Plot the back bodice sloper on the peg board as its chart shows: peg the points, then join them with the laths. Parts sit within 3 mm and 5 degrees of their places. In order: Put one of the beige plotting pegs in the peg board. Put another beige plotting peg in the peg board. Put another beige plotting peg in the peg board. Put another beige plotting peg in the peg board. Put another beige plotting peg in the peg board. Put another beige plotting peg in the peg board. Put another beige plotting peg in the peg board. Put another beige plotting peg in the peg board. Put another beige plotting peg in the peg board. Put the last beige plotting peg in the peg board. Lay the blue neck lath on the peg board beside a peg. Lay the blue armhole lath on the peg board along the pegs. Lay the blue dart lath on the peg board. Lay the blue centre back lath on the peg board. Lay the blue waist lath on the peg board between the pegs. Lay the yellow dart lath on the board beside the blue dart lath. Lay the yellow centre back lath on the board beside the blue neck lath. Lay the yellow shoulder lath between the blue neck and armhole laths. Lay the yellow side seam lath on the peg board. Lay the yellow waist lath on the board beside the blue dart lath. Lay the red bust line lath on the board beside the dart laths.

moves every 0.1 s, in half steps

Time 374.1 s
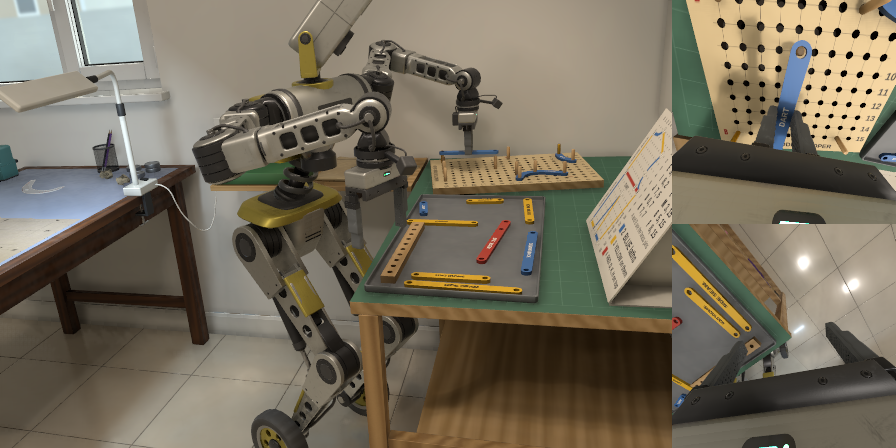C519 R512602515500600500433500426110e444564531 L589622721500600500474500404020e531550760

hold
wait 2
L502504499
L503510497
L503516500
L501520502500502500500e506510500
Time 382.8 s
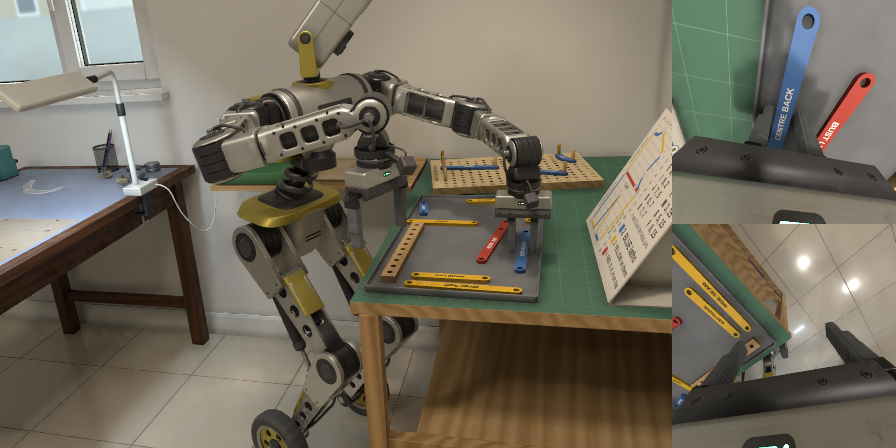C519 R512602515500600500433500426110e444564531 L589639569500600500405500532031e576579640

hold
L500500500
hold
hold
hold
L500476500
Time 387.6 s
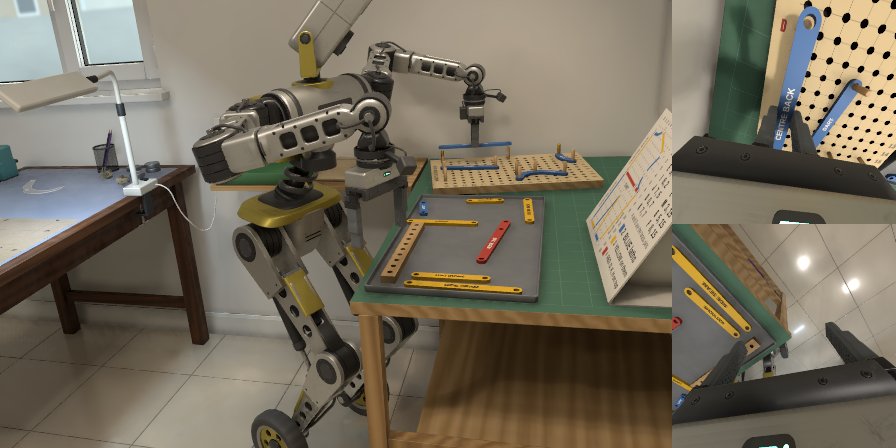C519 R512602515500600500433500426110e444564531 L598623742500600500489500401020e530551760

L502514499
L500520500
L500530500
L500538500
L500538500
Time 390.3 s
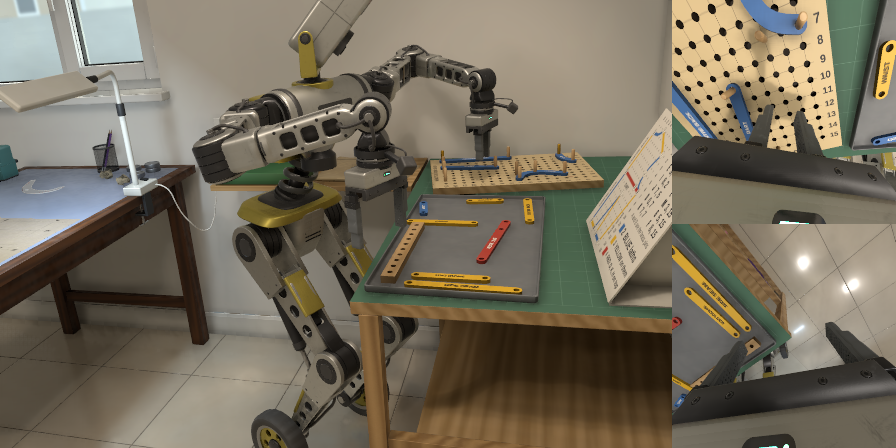C519 R512602515500600500433500426110e444564531 L594620695500600500437500423030e551555754

L487500394498538501500
L483500396498538501500
L479500397500536500500
L476500397499536498500
L473500397499538498500
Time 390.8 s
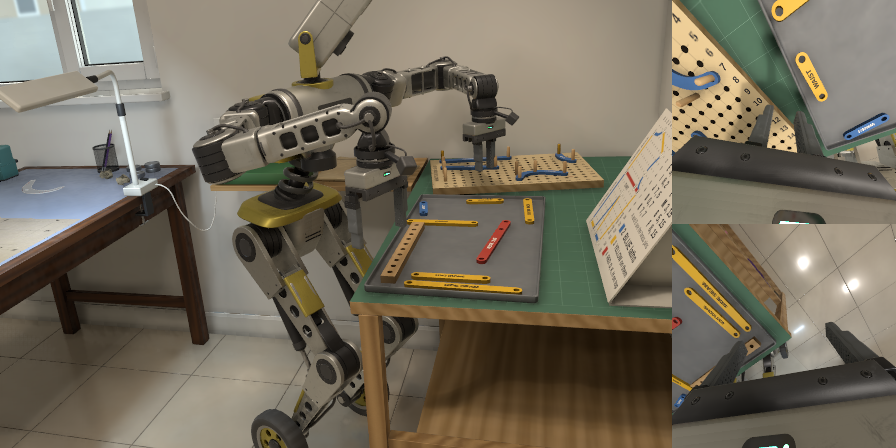C519 R512602515500600500433500426110e444564531 L589620666500600500413500450030e574565739

L469500398500538500500e570532412
L465500399498538501500e561526404
L462500402498538501500e551528399
L459502404500538500500e543528396
L456500404500538500500
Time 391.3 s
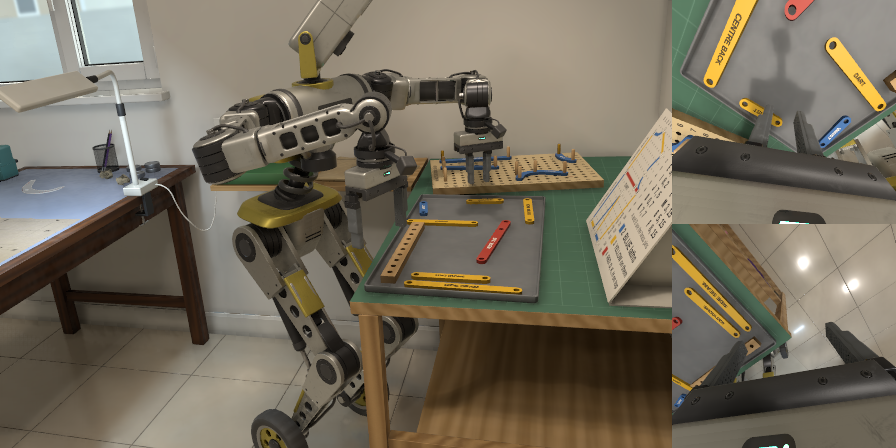C519 R512602515500600500433500426110e444564531 L579620638500600500401500485030e590573712

L451500405500538500500
L451500405500538500500
L451500405498536501500
L450500406498536501500
L451500408499538498500
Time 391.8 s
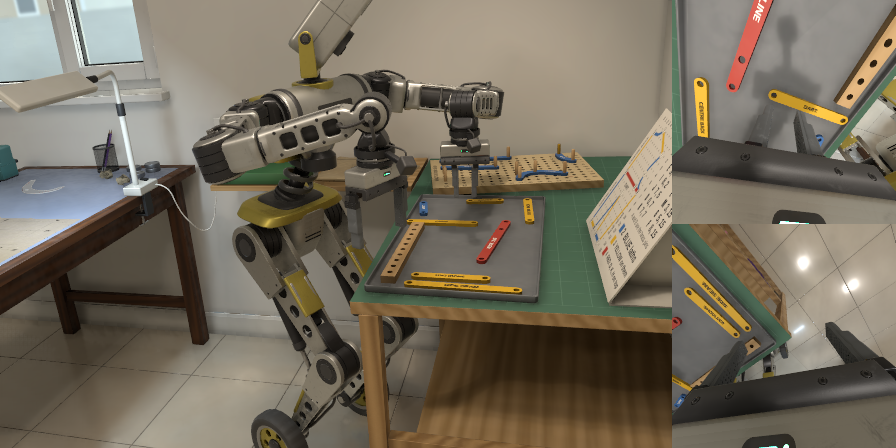C519 R512602515500600500433500426110e444564531 L566620612500600501402500520030e594577681

L454500411499536498500
L457500418498532501500
L462500427498530501500
L470500439497524500500
L474500451499520498500
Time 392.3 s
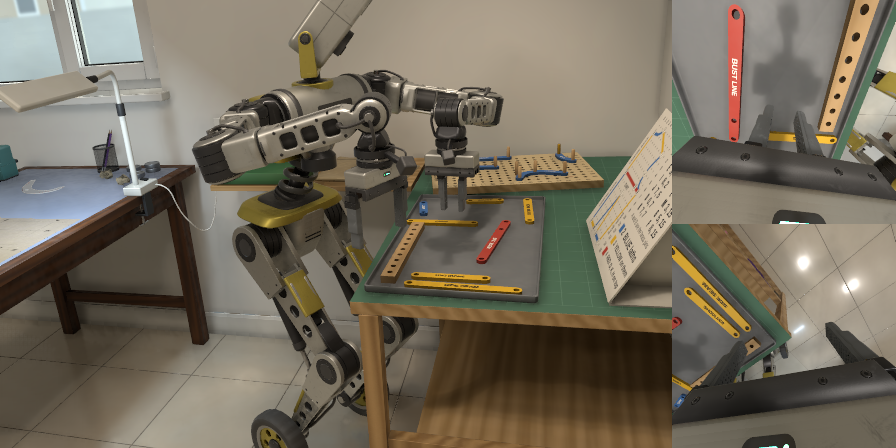C519 R512602515500600500433500426110e444564531 L556620592500600500411500546030e588577657

L481500461500516500500
L486500470498512501500
L491500484
hold
hold
hold
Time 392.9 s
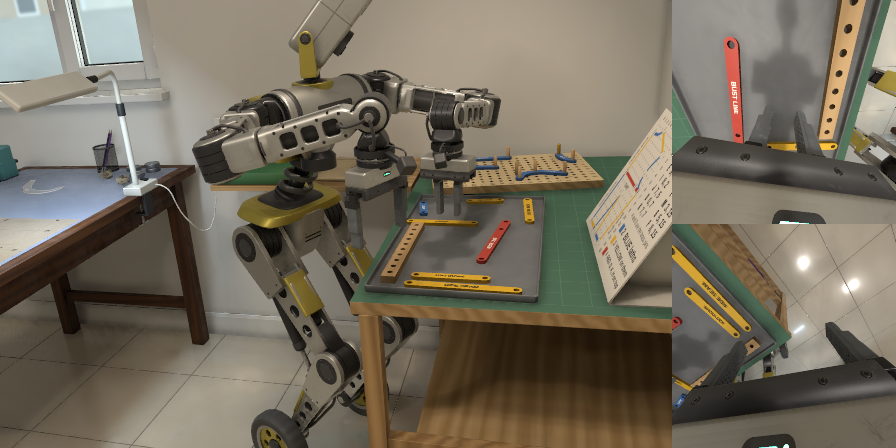C519 R512602515500600500433500426110e444564531 L553620587500600500415500553030e585576651

B498500504
B492500515
B484500530
R501498502 L500498503 B476499545
R503498503 B470498556
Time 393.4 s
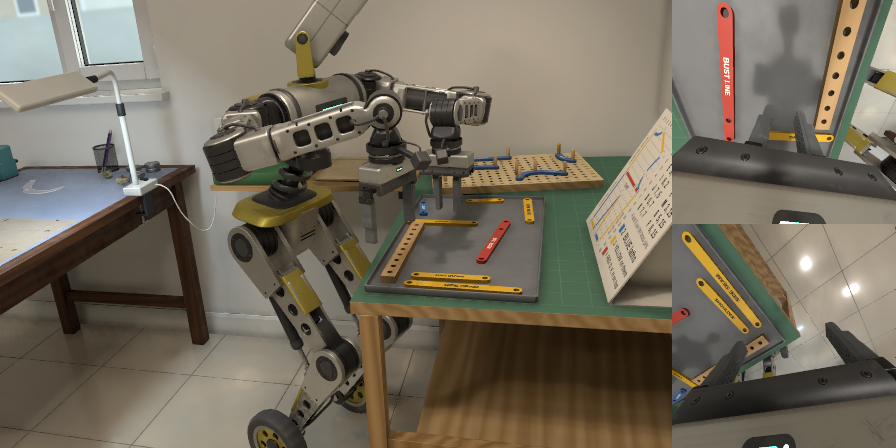C519 R518602520500600500438500422110e450564533 L554620595500600500412500547030e580576665

L501498502 B466498564
B464498568
L501500502 B465498569
R500500500 B467498564
B471498556
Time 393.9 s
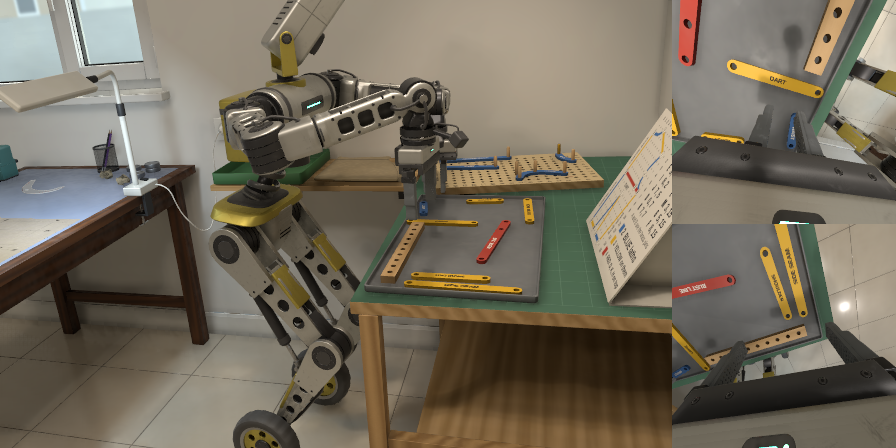C519 R536602549500600500461500408110e466564541 L550620631500600499402500522030e559576702

B477499544
L499500498 B484499531
R500502497 B493500515
R499502496 L499500496
L500502497
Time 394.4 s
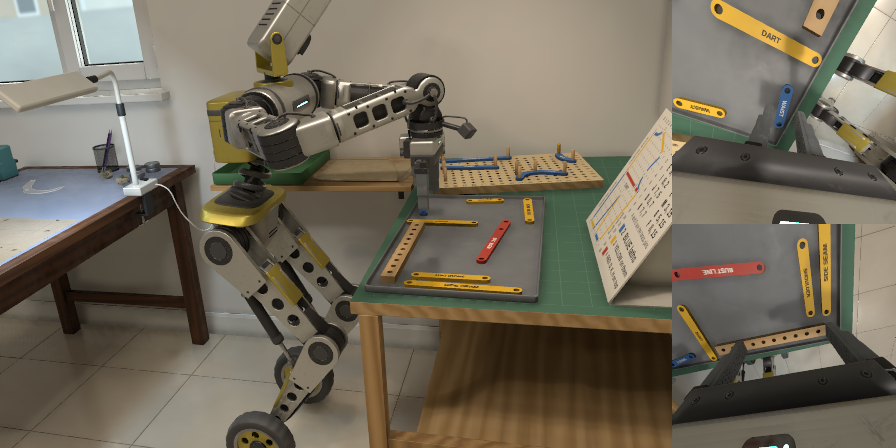C519 R540602560500600500470500404110e471564546 L546620643500600499401500512030e548576715

hold
R498498501
hold
hold
L496506514
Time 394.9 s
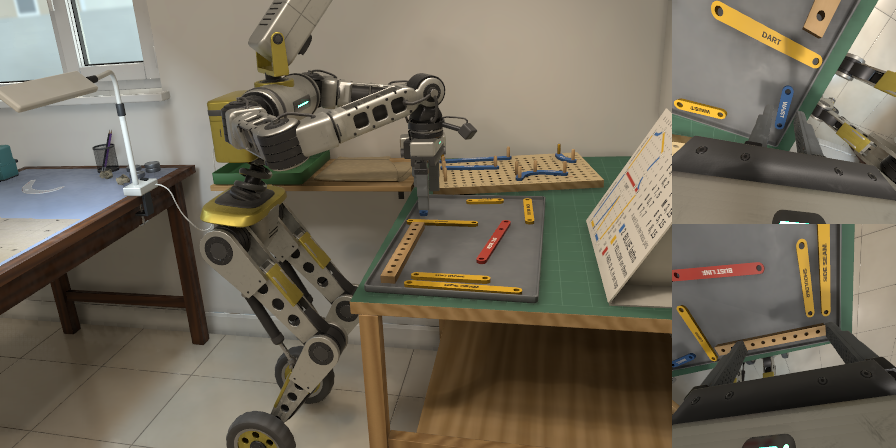C519 R540602560500600500470500405110e471564546 L546620643500600499401500512030e548576714

L494514524500498500497
L495526519
L496532511
L498530504
L500522500
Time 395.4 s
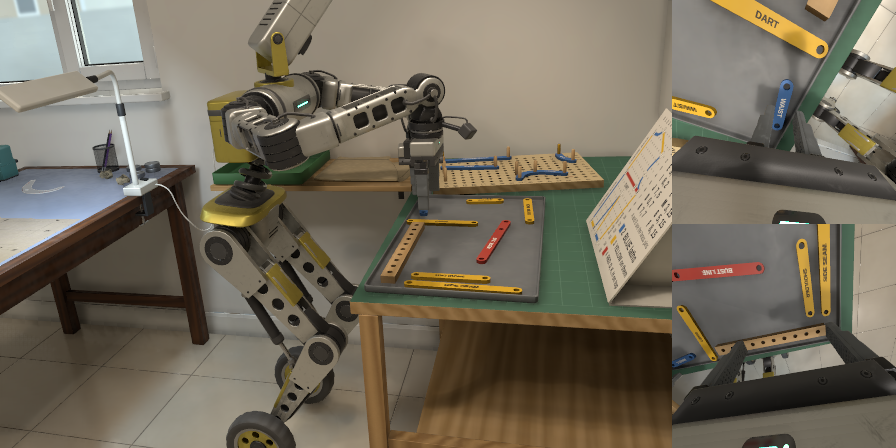C519 R540602560500600500470500405110e471564546 L545627647500600499401500511027e548580719

L500512500
hold
hold
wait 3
L502516506502500499486
L502530512502500499473
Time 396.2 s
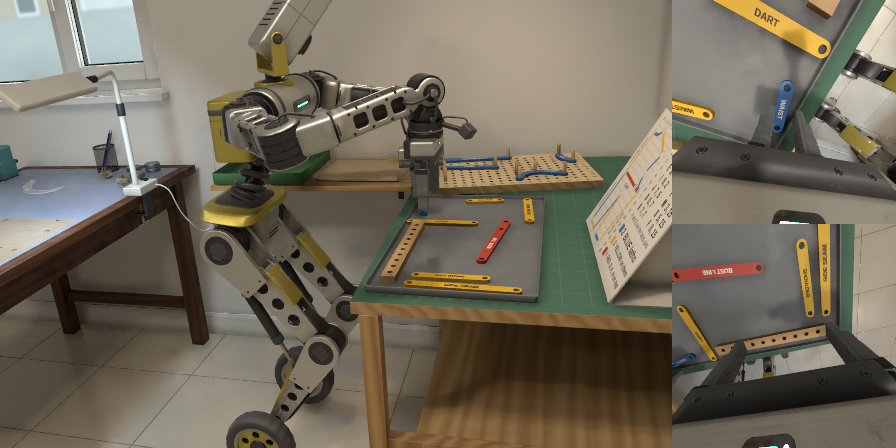C519 R540602560500600500470500405110e471564546 L545629647500600500401500511026e547581719

L500536513
L502532512
L504524507
L501516502
L506508498
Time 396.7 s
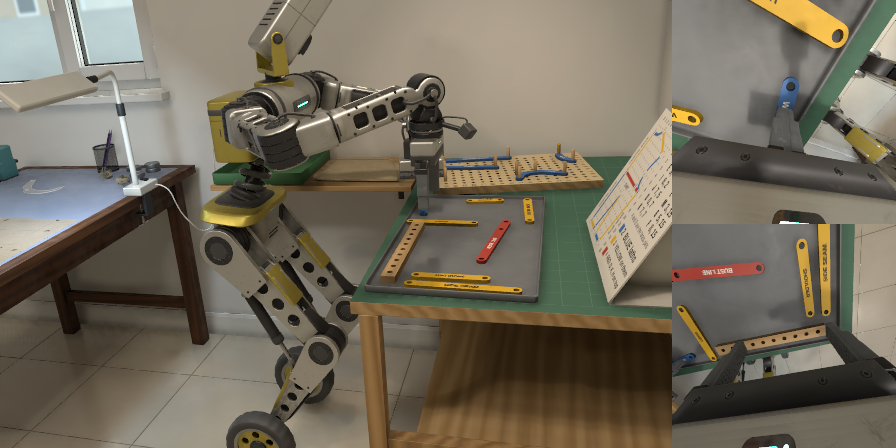C519 R540602560500600500470500405110e471564546 L546637650500600500401500511000e546585722

L510504494
L514504491
L512502493500500500510
L507490496500500500507
L503478500500500500522
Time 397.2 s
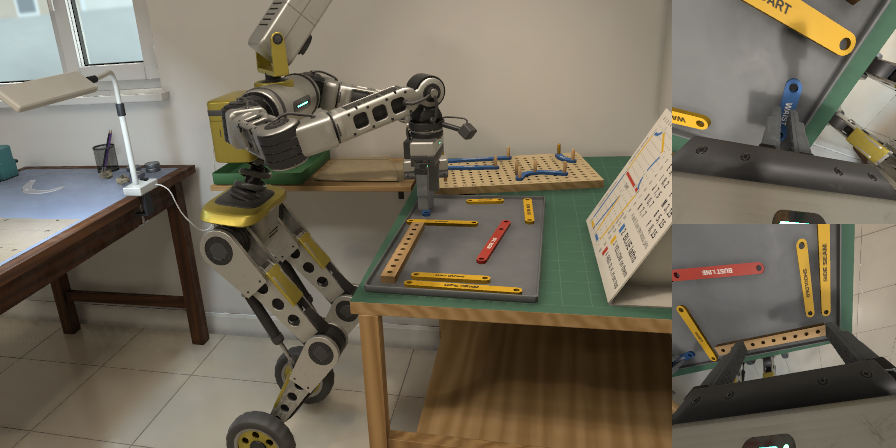C519 R540602560500600500470500405110e471564546 L548636648500600500401500511008e547584720

L498470501
L495472504
L496482501
hold
L500500500
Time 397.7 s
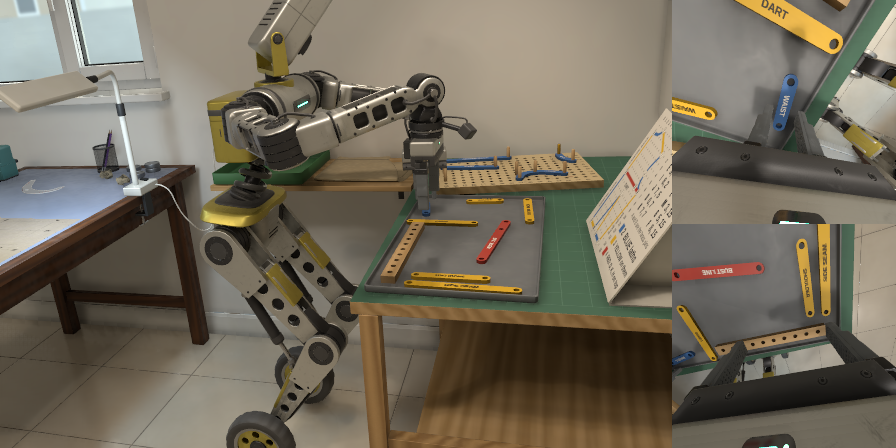C519 R540602560500600500470500405110e471564546 L548631649500600500401500511031e547581720

hold
hold
L499520498
L497538497500502500500
L497538497
L499528498
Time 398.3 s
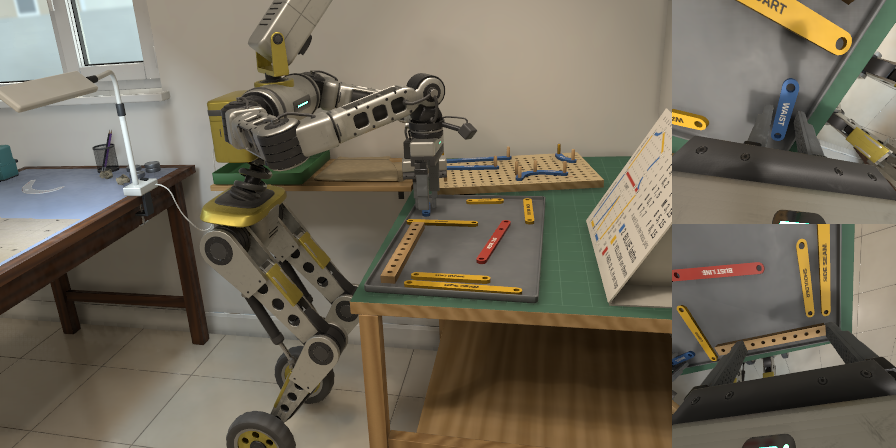C519 R540602560500600500470500405110e471564546 L547637648500600500401500512031e547584720

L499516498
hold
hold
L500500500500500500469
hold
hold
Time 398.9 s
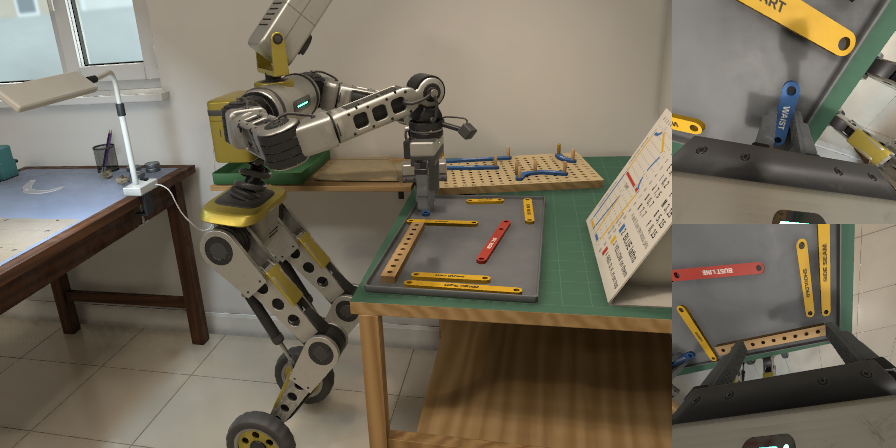C519 R540602560500600500470500405110e471564546 L547639648500600500401500512020e546585720

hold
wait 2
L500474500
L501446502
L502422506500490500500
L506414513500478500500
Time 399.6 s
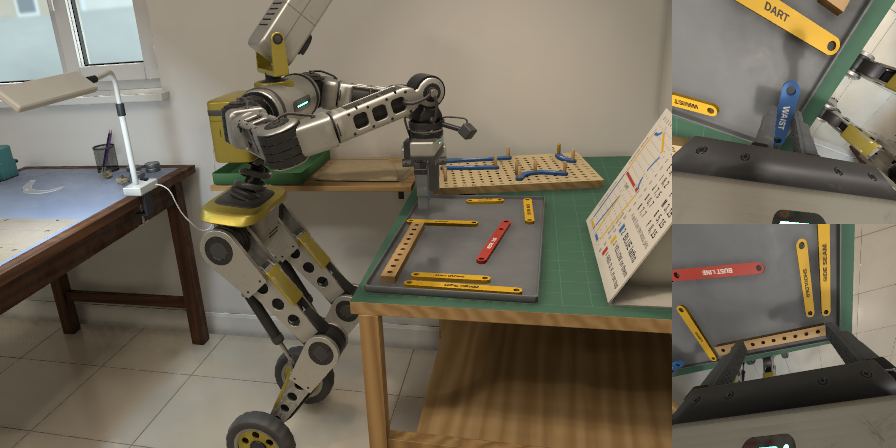C519 R540602560500600500470500405110e471564546 L548626649500600500400500507021e547580720

L511436525500460500500
L514470535501444502500
L515490540501436502500
L514498538500436500500
L515500540500436500500
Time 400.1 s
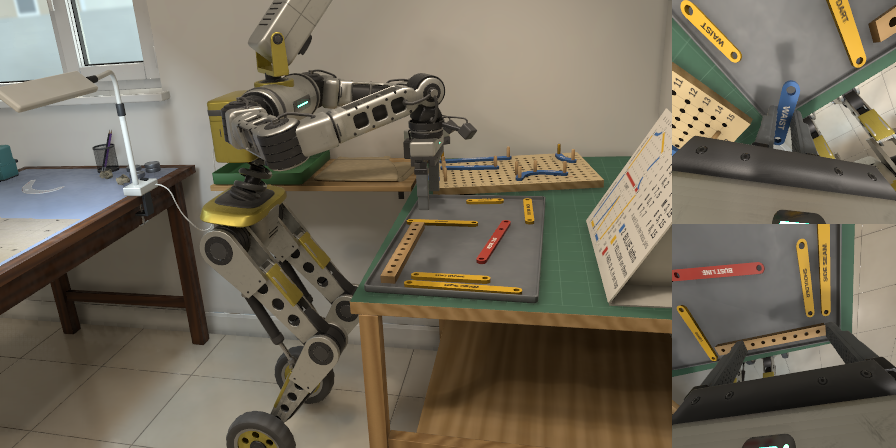C519 R540602560500600500470500405110e471564546 L551619659500600500411500454020e548577729

L515502540500436500500
L515502540500436500500
L515500540501436502500
L515500540501436502500
L515500540502436499500
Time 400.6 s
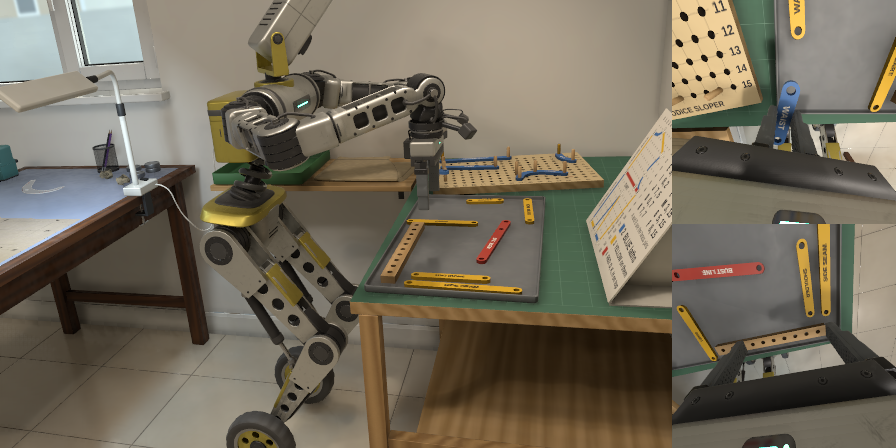C519 R540602560500600500470500405110e471564546 L555620670500600500454500411020e545578739

L517500538502436499500
L515500537500436500500
L515500540500436500500
L515500540500436500500
L515500540500436500500
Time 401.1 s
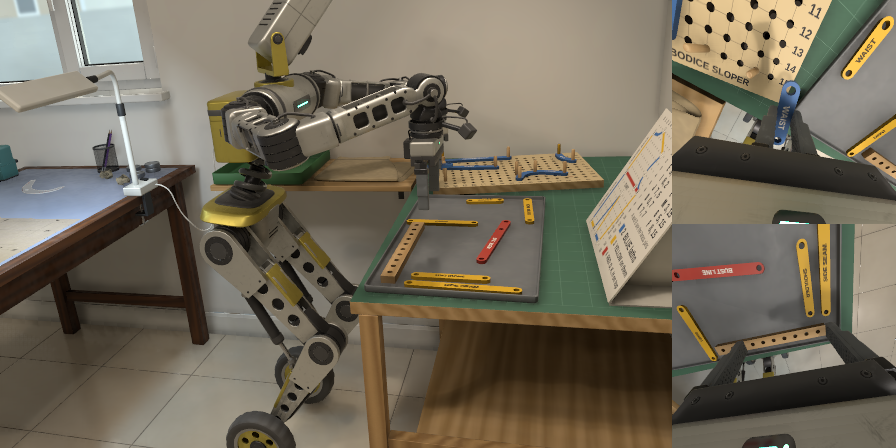C519 R540602560500600500470500405110e471564546 L560619680500600500514500401020e542579748

L515500540500436500500
L515500540500436500500
L514500538500436500500
L515500537500436500500
L517500538501436502500
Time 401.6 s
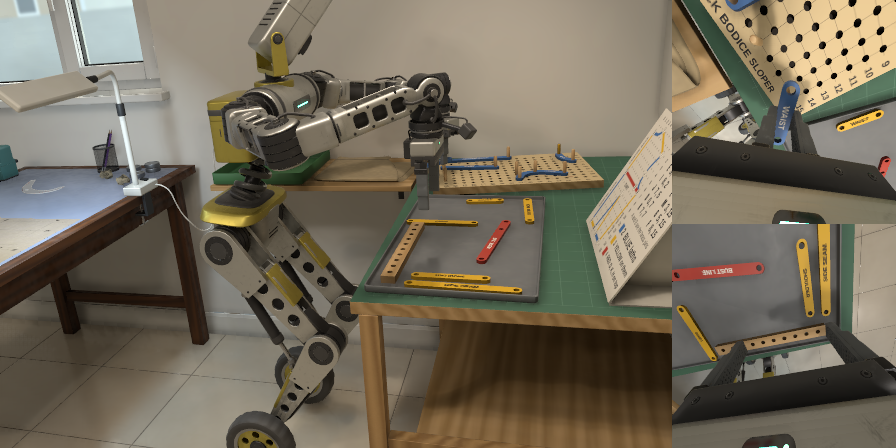C519 R540602560500600500470500405110e471564546 L564619691500600500569500427020e538579757

L515500540501436502500
L514500538500438500500
L514500535502442499500
L513500531502448499500
L511500525500458500500
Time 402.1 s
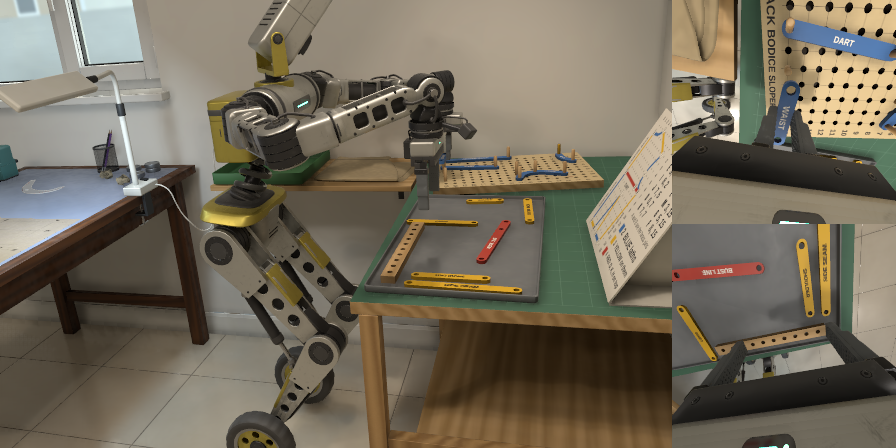C519 R540602560500600500470500405110e471564546 L567619701500600500596500474020e534578763

L508502522500466500500
L504510515500476500500
L502518509500486500500
L501514504500494500500
L501504502
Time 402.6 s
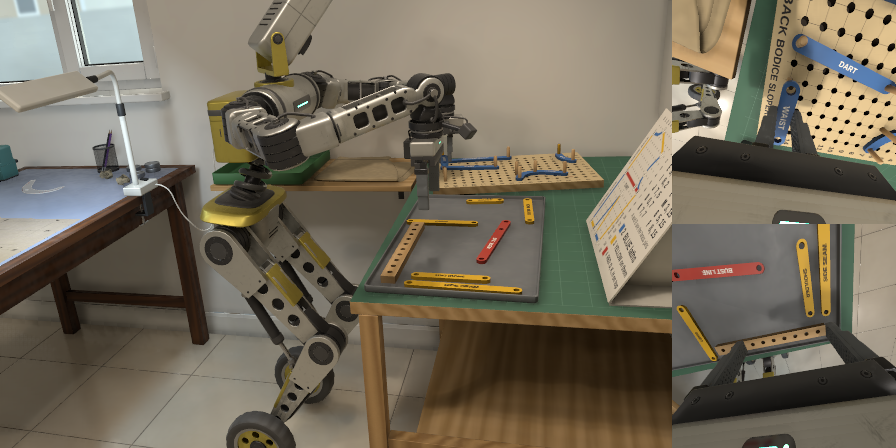C519 R540602560500600500470500405110e471564546 L568622704500600500599500490020e532579765

L500500500500500500500
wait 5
L500504500
L500510500
L501516502
L501520502
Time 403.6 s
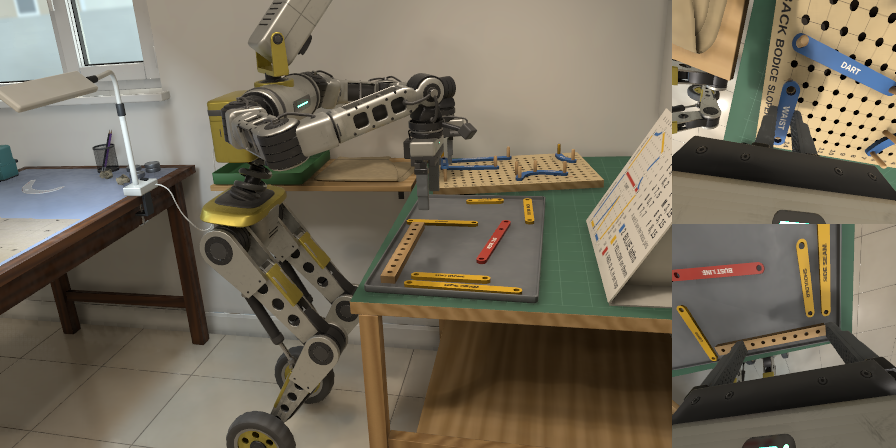C519 R540602560500600500470500405110e471564546 L568625704500600500599500490020e532579765

L500528500
L500536500
L500538500
L500534500
L500520500
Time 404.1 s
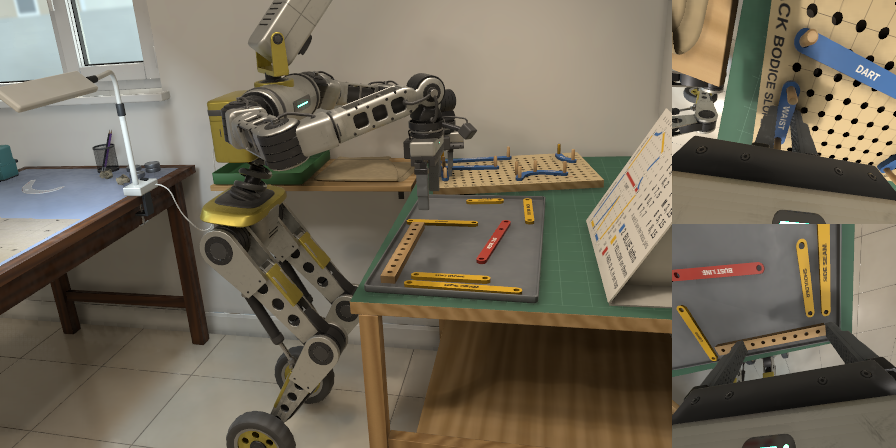C519 R540602560500600500470500405110e471564546 L568633704500600500599500490020e531583766

L500506500
hold
hold
L500500500500500500510
hold
hold
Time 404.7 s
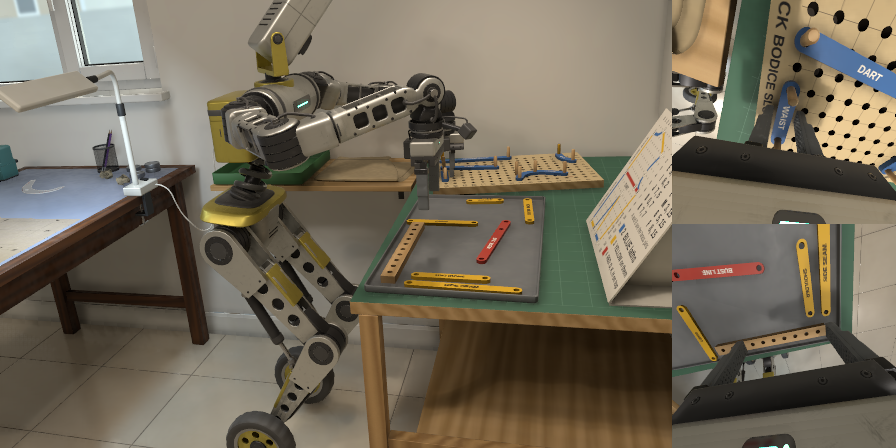C519 R540602560500600500470500405110e471564546 L568634704500600500599500490030e531583766

hold
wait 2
L500476500
L499452496500502500500
L496440480500512500500
L492444457500526500500e527480470
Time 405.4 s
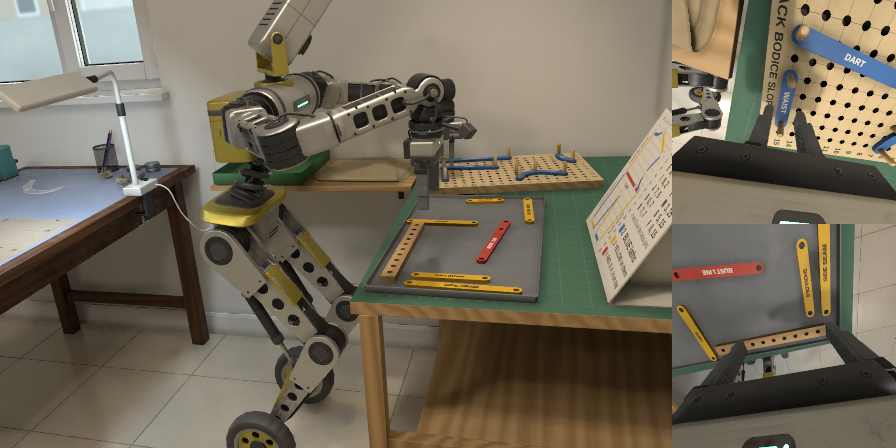C519 R540602560500600500470500405110e471564546 L568624701500600500599500483030e532580764

L488464429500542500500
L482488410500554500500
L480500402500560500500
L480500399500562500500
L480500399500562500500
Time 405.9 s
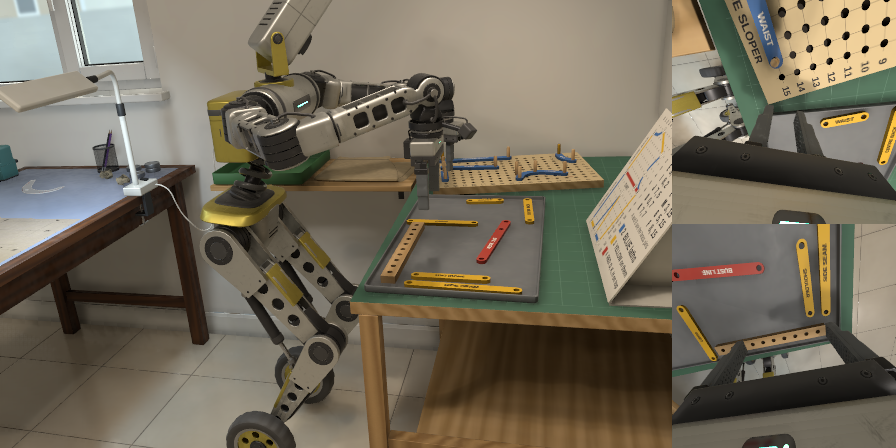C519 R540602560500600500470500405110e471564546 L563621678500600500580500440030e543580746

L482500400500560500500
L482500400500560500500
L482500400500562500500
L482500400497562500500
L482500400497560500500
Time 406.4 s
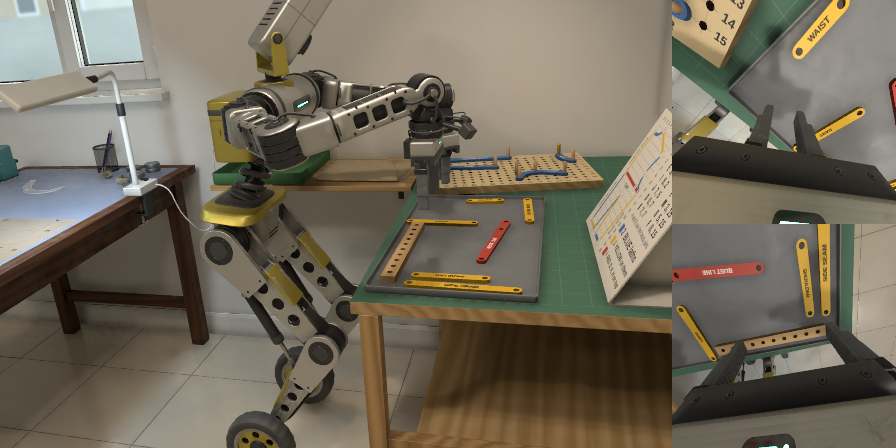C519 R540602560500600500470500405110e471564546 L559621651499600500533501406030e548579721

L480500402499558498500
L483500405499558498500
L485500414500554500500
L487504425500546500500
L489518444499534498500
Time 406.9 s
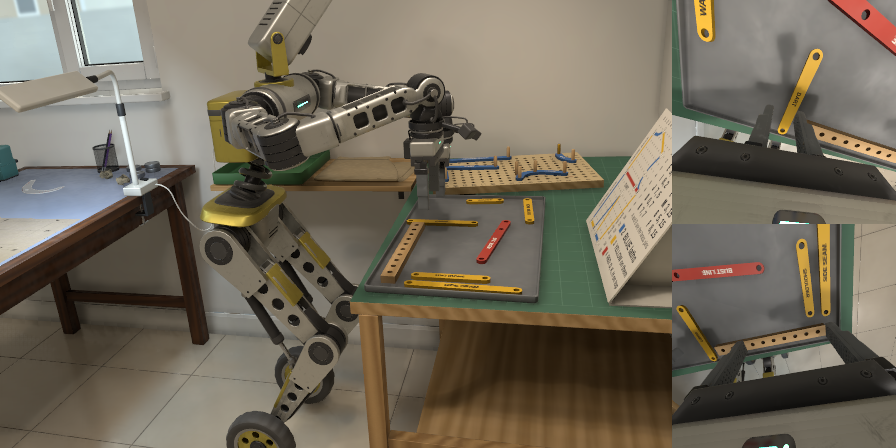C519 R540602560500600500470500405110e471564546 L554621626499600501482501402030e544575696

L492530462497524500500
L496534480498512501500
L499528493500504500500
L500516497
hold
